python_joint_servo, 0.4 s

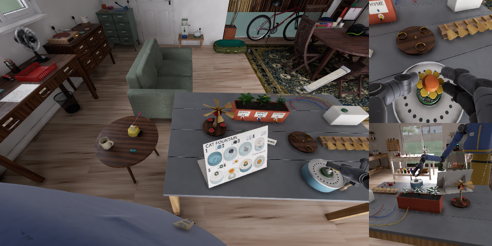R joints 10 35 4 96 -50 -42 144, 861 -501 943, 71 8 -70, 11 -99 -1, 40, tips 0 -32 177, 15 28 178, -15 32 179. Torso joints 900. Base. Camera 122 32 1714, 56 35 -75, 52 -86 -1
arm.servo_j([0.177, 0.607, 0.071, 1.672, -0.881, -0.739, 2.518])
arm.gripper.move(0.040)
arm.move_thumb(0.000, -0.032, 0.177)
arm.move_index(0.015, 0.028, 0.178)
arm.move_middle(-0.015, 0.032, 0.179)
torso.move(0.900)
base.move(0.000, 0.000, 0.000)

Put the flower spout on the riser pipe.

arm.servo_j([0.177, 0.607, 0.071, 1.667, -0.877, -0.736, 2.513])
arm.gripper.move(0.024)
arm.move_thumb(0.000, -0.028, 0.176)
arm.move_index(0.015, 0.027, 0.178)
arm.move_middle(-0.015, 0.026, 0.177)
